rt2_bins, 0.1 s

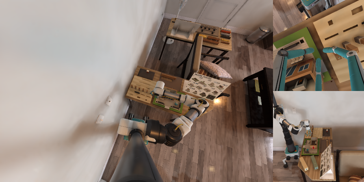R 439 -148 103, 0 0 -100, 89 47 0, 30, tips 0 -21 199, 18 11 200, -18 11 200. Base. Camera 30 1 1212, 35 8 -93, 20 -98 -1

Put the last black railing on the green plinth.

0 130 147 127 128 127 116 211 128 128 128 128 128 128 128 128 128 128 128 128
